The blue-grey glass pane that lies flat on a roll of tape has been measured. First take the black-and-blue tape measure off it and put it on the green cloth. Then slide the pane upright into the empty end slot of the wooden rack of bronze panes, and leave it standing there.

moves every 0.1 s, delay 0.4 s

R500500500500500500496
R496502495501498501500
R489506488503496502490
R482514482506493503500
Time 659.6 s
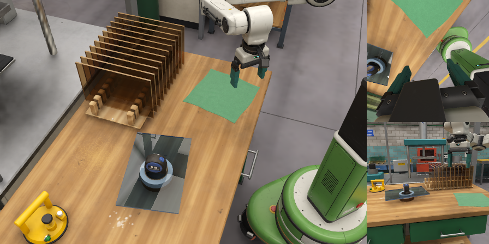C549 R550713483500600500591500542094e524678557

R477523478508490504488
R475530474509487506500e502504466
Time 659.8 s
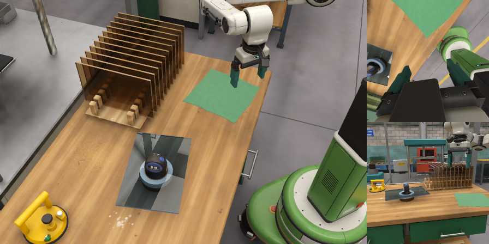C549 R550713483500600500591500542094e524678557

R475534472509486507495e504508463
R475534472509486508500e505503462
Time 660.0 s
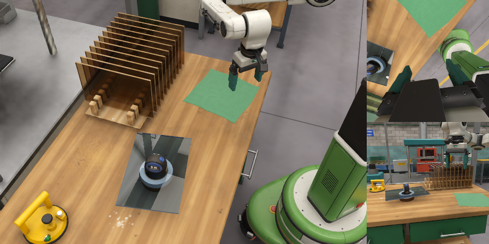C549 R547715479498600503589500546086e523677555

R474532471509486509495e506499462
R473528470509485510500e508500462
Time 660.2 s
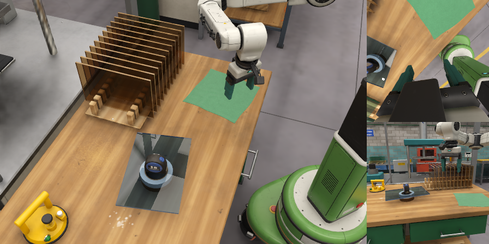C549 R542721474494599510585500553079e523676549

R473525469508485510497e510503463
R473521468507486510500e512501462
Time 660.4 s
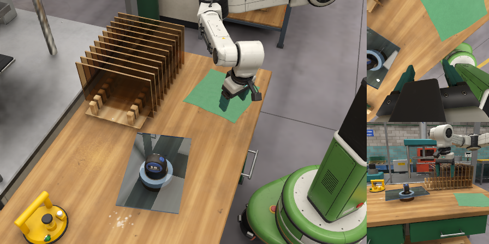C549 R536729468488598516579499562074e524678541

R473517468507486511500e513498464
R473512468507485511500
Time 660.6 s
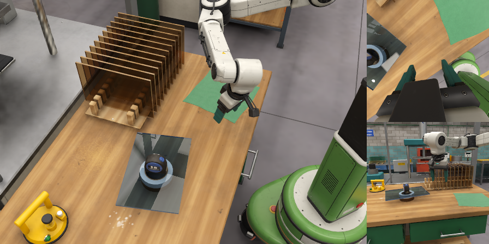C549 R530735462480596521572499570069e525678533

R473508468506485511500
R473503468505485512500
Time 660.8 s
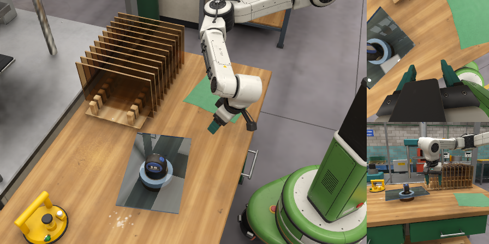C549 R524741456471593525564499577066e527678524

R473498470504485512500
R473493471504485512500
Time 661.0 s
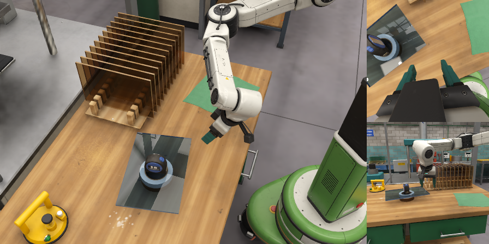C549 R519744449461588526555499583066e530678516

R472490473503485512500
R474489477502486512500
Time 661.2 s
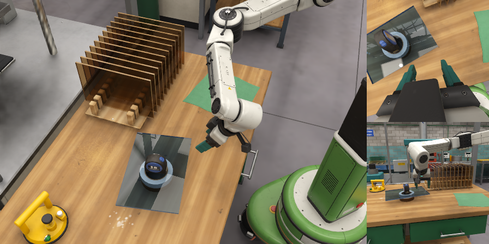C549 R512746442452584526546499589066e533677509

R475488483502488511500
R478493489501490508500
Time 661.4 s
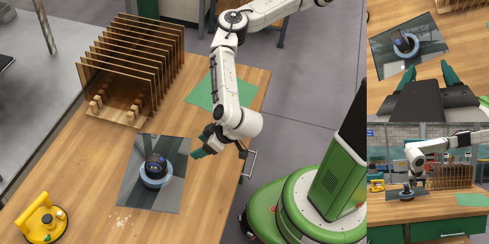C549 R506745436442578523536499593066e536675503

R480500495500494505500
R486503499500497503500
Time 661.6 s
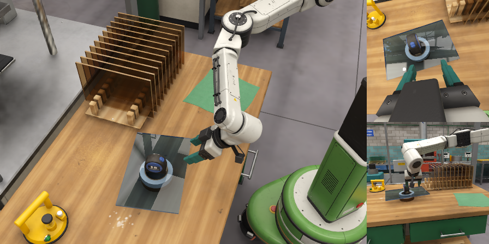C549 R500743431433572518526500597066e538674499

hold
hold
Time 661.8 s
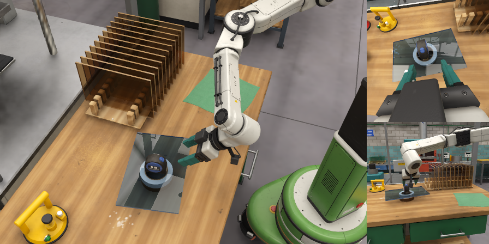C549 R495741427427567514518499598066e539672497

R500500501
hold
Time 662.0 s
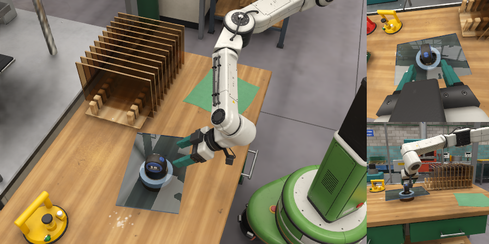C549 R491741427424565512515500599066e539672497

hold
R490507500
R478516501500500500494
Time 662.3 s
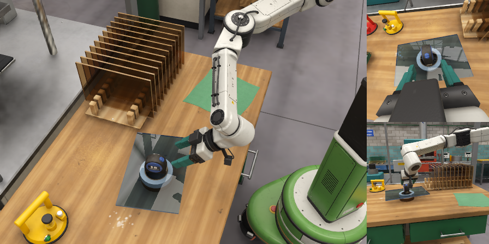C549 R491741427424564511514500599066e539673497

R470523502
R468525503499500500490
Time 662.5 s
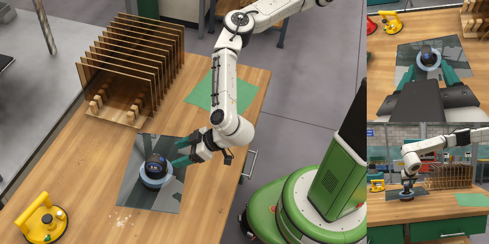C549 R491741427424564511514500599066e539673497

R471524503
R476520503500500500496
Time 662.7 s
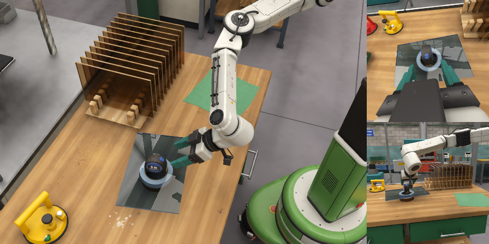C549 R489742427424564511514500599066e539673497

R482515502
R486512502
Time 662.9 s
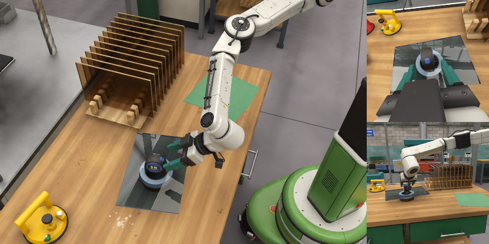C549 R482747427424564511514500599066e541677496

R492506501
hold
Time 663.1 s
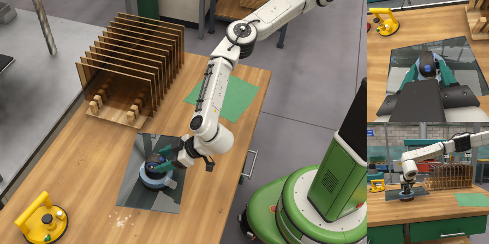C549 R476753428424564511515500599056e543681494

hold
R500500500500500500460
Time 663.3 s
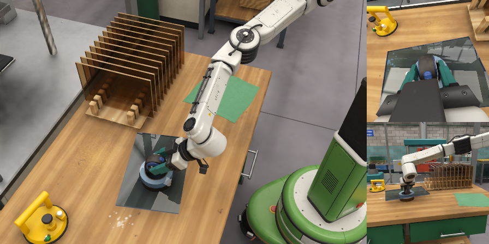C549 R472756429424564512515500599054e545684492

R500500500500500500460
R501500500500500500460
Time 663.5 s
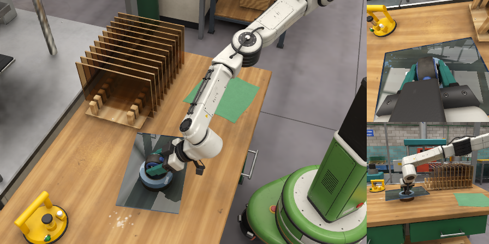C549 R470758429424564511515500599054e547686491

hold
R500499500500500500460
R500499500500500500460
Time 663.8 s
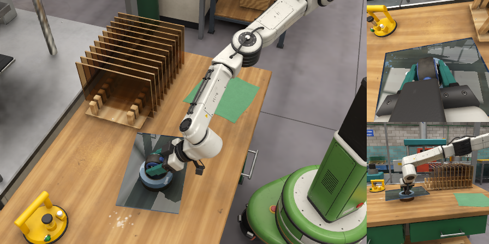C549 R470758429424564511515500599054e547686491

hold
hold
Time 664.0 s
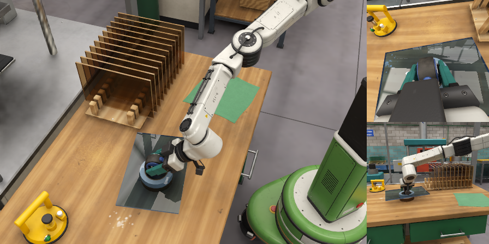C549 R470758429424564511515500599049e547686491

hold
hold
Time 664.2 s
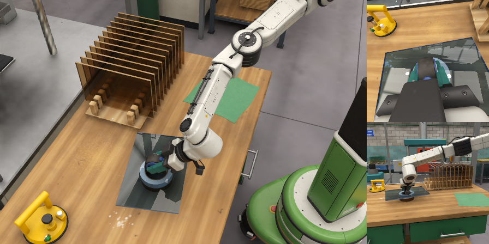C549 R470758429424564511515500599037e547686491

hold
hold
R500498499
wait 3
R500497500
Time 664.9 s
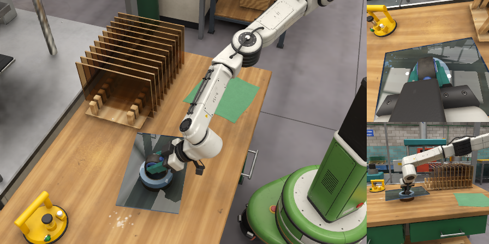C549 R470758429424564511515500599036e547686491

R501491500e499493502
R501483500e499484501
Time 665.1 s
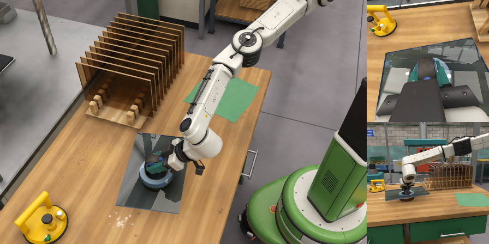C549 R470758429424564511515500599036e547686491

R500476500e498478502
R500474500e496476503
R500477500e497479502
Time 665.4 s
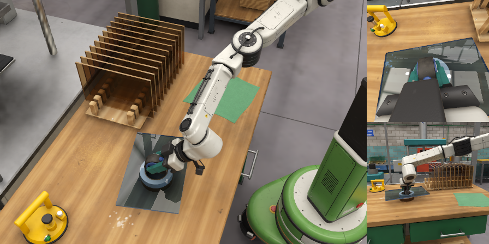C549 R470758429424564511514500599036e547686491

R501483500e499483501
R501486500e501486500
